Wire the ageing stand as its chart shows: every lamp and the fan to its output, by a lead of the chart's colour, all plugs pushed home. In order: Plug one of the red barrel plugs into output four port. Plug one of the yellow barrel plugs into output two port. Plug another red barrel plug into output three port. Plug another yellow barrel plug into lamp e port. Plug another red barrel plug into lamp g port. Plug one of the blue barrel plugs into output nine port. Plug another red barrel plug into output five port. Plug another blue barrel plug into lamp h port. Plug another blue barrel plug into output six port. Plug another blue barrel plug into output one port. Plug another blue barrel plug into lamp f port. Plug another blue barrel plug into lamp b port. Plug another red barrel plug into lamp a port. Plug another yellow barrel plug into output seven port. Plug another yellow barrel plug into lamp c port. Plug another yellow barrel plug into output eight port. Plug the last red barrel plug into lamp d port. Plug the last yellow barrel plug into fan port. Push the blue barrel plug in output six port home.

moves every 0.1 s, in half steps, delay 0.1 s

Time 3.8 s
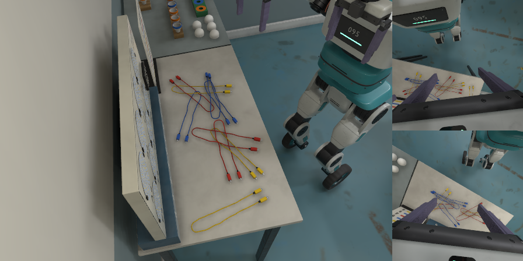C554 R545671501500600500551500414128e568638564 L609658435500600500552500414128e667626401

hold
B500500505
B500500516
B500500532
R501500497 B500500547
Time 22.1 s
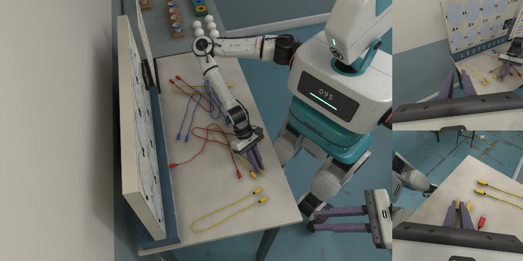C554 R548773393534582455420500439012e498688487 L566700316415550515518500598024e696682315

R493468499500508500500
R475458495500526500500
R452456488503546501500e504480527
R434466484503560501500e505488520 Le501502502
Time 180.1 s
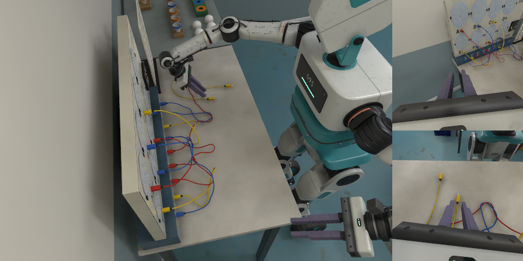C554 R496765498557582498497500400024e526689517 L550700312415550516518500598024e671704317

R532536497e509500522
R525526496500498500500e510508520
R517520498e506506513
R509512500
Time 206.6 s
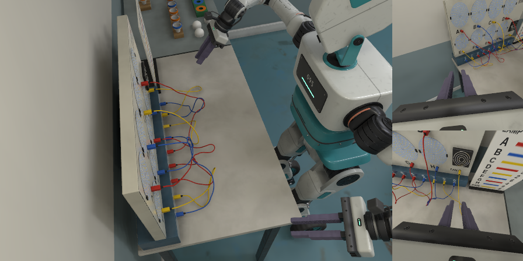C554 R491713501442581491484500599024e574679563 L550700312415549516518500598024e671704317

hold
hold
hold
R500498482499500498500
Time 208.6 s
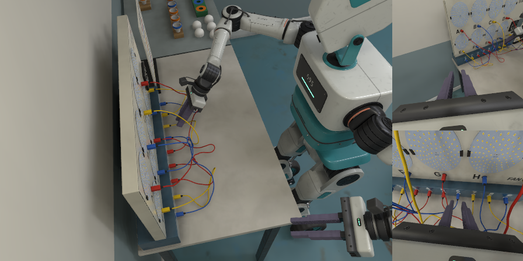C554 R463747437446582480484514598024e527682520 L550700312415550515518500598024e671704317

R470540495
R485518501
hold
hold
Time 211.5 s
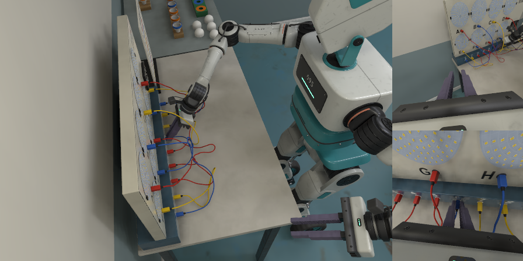C554 R453763434446582479484515598012e525690511 L550700312414549516518500598024e671705316

hold
R494498501
R500498500
R501498502
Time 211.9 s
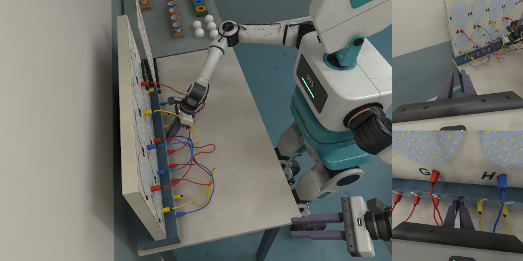C554 R452763434446582479483514598012e525690511 L550700312415550516518500598024e671705316

hold
R500498500
hold
R500498500500502500514
R500498500500502500512
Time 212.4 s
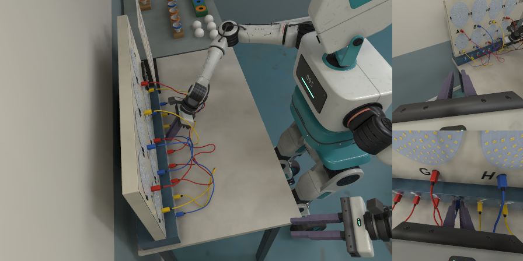C554 R452763434445581479484514598012e525690511 L550700312415550516518500598024e671705316

hold
hold
hold
hold
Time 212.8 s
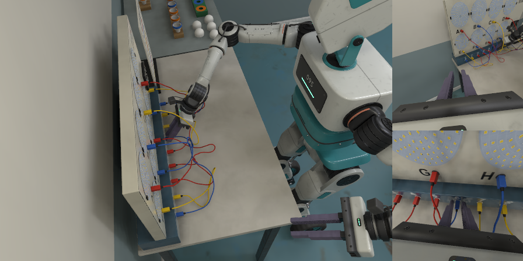C554 R452763434445581479484514598024e525690511 L550700312415550516518500598024e671705316

R503500501
R513486503
R524466508
R541438515
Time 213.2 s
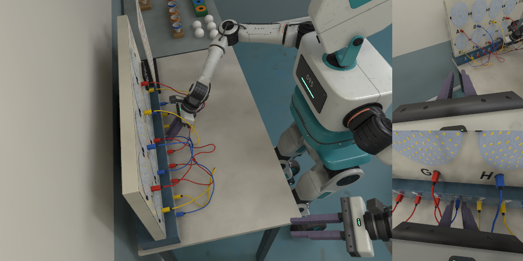C554 R455759435445581479484514598024e525688514 L550700312415550516518500598024e671705316

R559414520
R570400523e521442547
R573396526
R573396526
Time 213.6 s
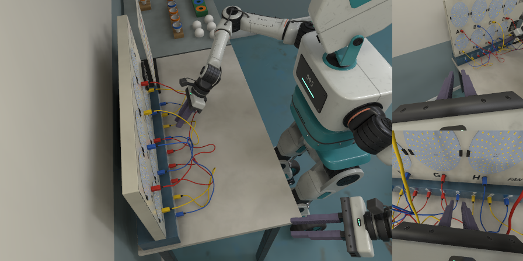C554 R469738440444580479484514598024e530677525 L550700312415550516518500598024e671704317

R572396529
R572396533
R571398539e538452541
R568404542e542454539
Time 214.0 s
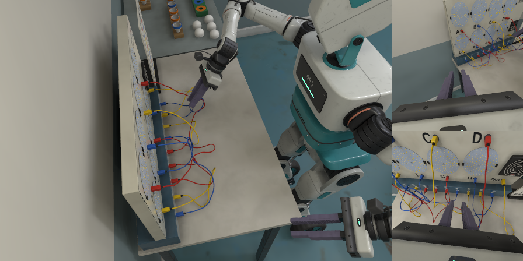C554 R483718446444580479484514598024e535670532 L550700312415550516518500598024e671704317

R564412540
R549434531
R530458521
R513480509
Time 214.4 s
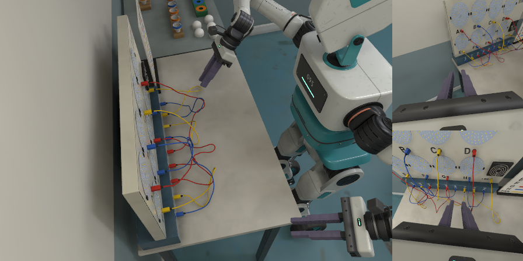C554 R495701454444580479484514598024e544663540 L550700312415549516518500598024e671704317

hold
hold
hold
hold
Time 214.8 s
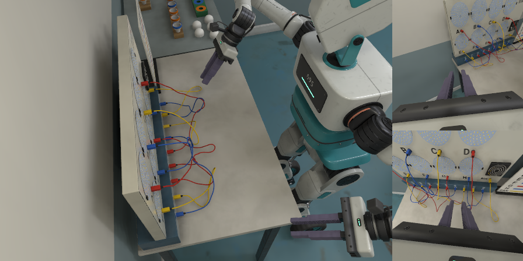C554 R496700455445581479484514598024e545662541 L550700312415550516518500598024e671704317

hold
hold
hold
hold
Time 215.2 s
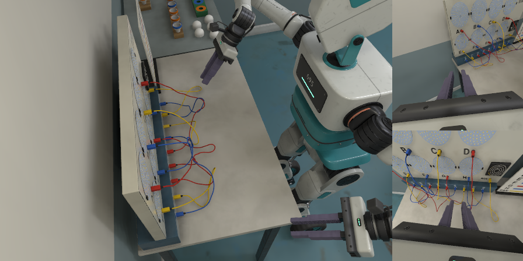C554 R496700455445581479484514598024e545662541 L550700312415550516518500598024e671704317

hold
hold
hold
hold
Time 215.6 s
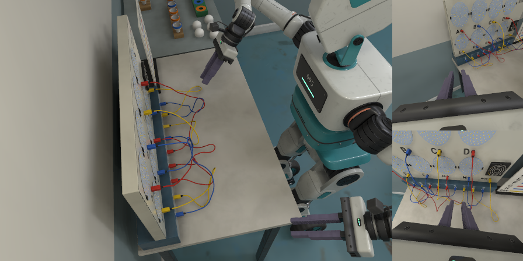C554 R496700455445581479484514598024e545662541 L550700312415550516518500598024e671704317

done
